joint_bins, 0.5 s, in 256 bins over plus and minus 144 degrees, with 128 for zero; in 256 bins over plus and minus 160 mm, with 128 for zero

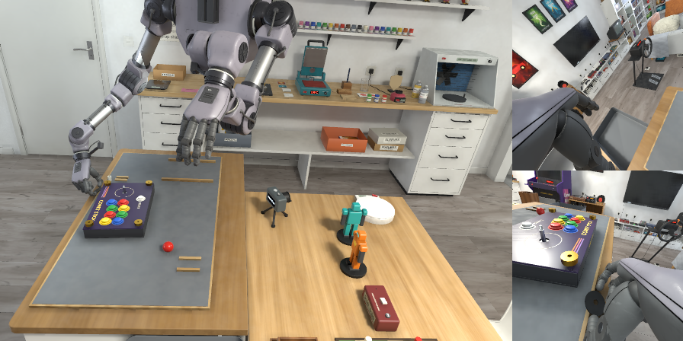R joints -8 30 66 82 -51 -50, 302 -391 882, -19 38 -91, 95 31 -7, 26, tips 16 18 108, 23 74 110, 5 44 75, -11 40 66, -27 37 59. L joints 40 -3 105 -3 -108 -1, 589 256 1362, 0 0 -100, -100 0 0, 96, tips 15 12 123, 26 -105 124, 5 -106 125, -16 -106 122, -40 -102 103. Torso joints 747. Base. Camera 1229 645 1723, -82 -32 -48, -40 92 7

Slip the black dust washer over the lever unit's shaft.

128 128 128 128 128 128 44 128 132 128 128 123 128 128 128 128 128 128 128 128 128 128 128 128 128 128 128 128 255 128 128 128 128 128 128 128 128 128 128 128 128 128 128 128 128 128 128 128
